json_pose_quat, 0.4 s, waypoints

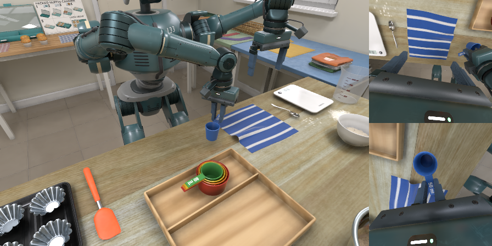R 388 120 93, 1 -1 -100, -80 -60 0, 17. L 388 295 242, 0 0 -100, 0 -100 0, 110. Base. Camera 897 -240 528, -73 33 -60, 42 91 -1
{"right": {"position": [0.388, 0.120, 0.093], "rotation": [0.003, 0.895, -0.446, 0.005], "gripper": 0.017}, "left": {"position": [0.388, 0.295, 0.242], "rotation": [0.000, 1.000, 0.000, 0.000], "gripper": 0.110}, "base": [0.000, 0.000, 0.000]}

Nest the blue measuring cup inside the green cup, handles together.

{"right": {"position": [0.431, 0.078, 0.131], "rotation": [0.005, 0.988, -0.156, 0.001], "gripper": 0.000}}
